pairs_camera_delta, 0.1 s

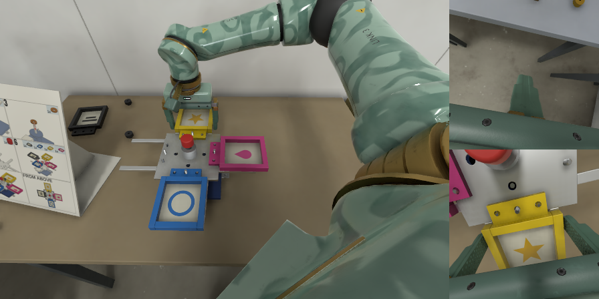R -87 -71 575, 1 64 77, -100 -1 2, 110. L -562 388 91, -43 58 70, 4 -76 65, 0. Base. Head -43 49. Camera 493, 0 -65 -76

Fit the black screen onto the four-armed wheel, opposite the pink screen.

R: position x=+0 y=-4 z=-5 | L: position x=+0 y=+0 z=+0 grip=+1 | base forward=+0 left=+0 turn_left=+0.0 | head pan=+0.1 tilt=+0.0
